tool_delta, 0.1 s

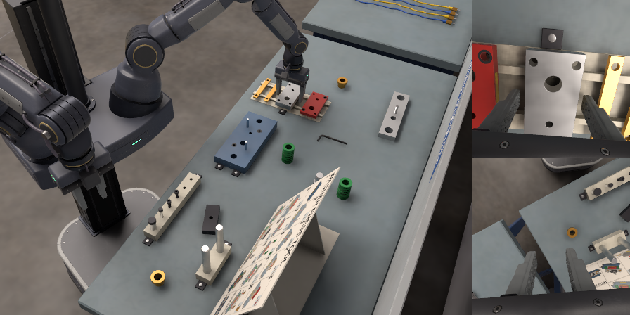R -307 816 636, 0 100 0, 77 0 64, 35. L 190 1138 1351, 0 100 0, -88 0 47, 76. Base. Camera 1165, 0 74 68, 100 0 0

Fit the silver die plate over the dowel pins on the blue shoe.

R500500500 L500499500500500500460 B500500500
